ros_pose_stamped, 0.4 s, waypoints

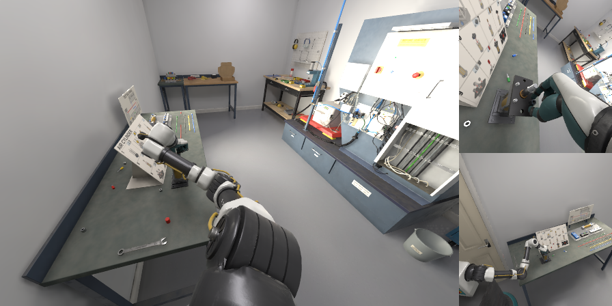R 435 -626 1039, 0 -3 -100, 17 -99 3, 8, tips 13 30 125, 18 61 126, 7 44 69, -10 42 61, -21 41 56. Base. Head -74 35. Camera 22 -91 1510, 21 -79 -58, -96 -27 1
pose: {position: {x: 0.4349, y: -0.6257, z: 1.0392}, orientation: {x: 0.996, y: 0.085, z: -0.001, w: 0.015}}
gripper: {position: 0.0076}
thumb: {thumb_x: 0.0125, thumb_y: 0.0302, thumb_z: 0.1246}
index: {index_x: 0.0178, index_y: 0.0612, index_z: 0.1265}
middle: {middle_x: 0.0066, middle_y: 0.0443, middle_z: 0.0694}
ring: {ring_x: -0.0101, ring_y: 0.0421, ring_z: 0.0615}
little: {little_x: -0.0214, little_y: 0.0409, little_z: 0.0558}
base: {forward: 0.0000, left: 0.0000, turn_left: 0.000}
head: {pan: -1.300, tilt: 0.608}

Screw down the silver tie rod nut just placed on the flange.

pose: {position: {x: 0.4346, y: -0.6259, z: 1.0393}, orientation: {x: 0.996, y: 0.085, z: -0.001, w: 0.014}}
gripper: {position: 0.0003}
thumb: {thumb_x: 0.0088, thumb_y: 0.0427, thumb_z: 0.1236}
index: {index_x: 0.0237, index_y: 0.0493, index_z: 0.1240}
middle: {middle_x: 0.0066, middle_y: 0.0442, middle_z: 0.0685}
ring: {ring_x: -0.0101, ring_y: 0.0420, ring_z: 0.0616}
little: {little_x: -0.0217, little_y: 0.0409, little_z: 0.0550}
head: {pan: -1.299, tilt: 0.608}
